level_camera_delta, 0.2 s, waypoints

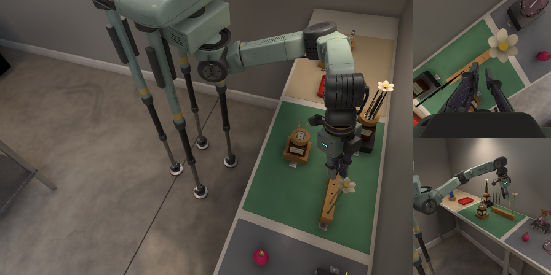R 252 682 360, 12 97 -22, -85 -1 -52, 14. Base. Camera 868, -10 81 58, 99 12 0

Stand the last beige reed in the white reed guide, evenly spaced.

R507519481499504499500 B500500500
